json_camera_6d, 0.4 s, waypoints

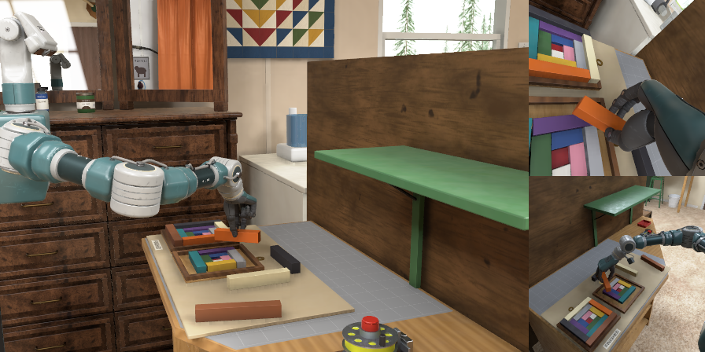R -76 150 1495, 5 96 26, 29 -26 92, 21, tips 15 29 124, 24 64 125, 6 65 125, -10 43 56, -22 42 51. Base. Camera 517, -1 -98 -19
{"arm": {"position": [-0.076, 0.150, 1.495], "rotation": [-0.957, -0.028, 0.290, 0.287, -0.262, 0.921], "gripper": 0.021, "thumb": [0.015, 0.029, 0.124], "index": [0.024, 0.064, 0.125], "middle": [0.006, 0.065, 0.125], "ring": [-0.010, 0.043, 0.056], "little": [-0.022, 0.042, 0.051]}, "base": [0.000, 0.000, 0.000]}

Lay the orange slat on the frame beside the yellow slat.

{"arm": {"position": [-0.100, 0.171, 1.401], "rotation": [-0.989, 0.052, -0.139, -0.148, -0.264, 0.953], "gripper": 0.006, "thumb": [0.016, 0.037, 0.122], "index": [0.023, 0.059, 0.124], "middle": [0.006, 0.061, 0.124], "ring": [-0.010, 0.043, 0.056], "little": [-0.021, 0.042, 0.051]}, "base": [0.000, 0.000, 0.000]}
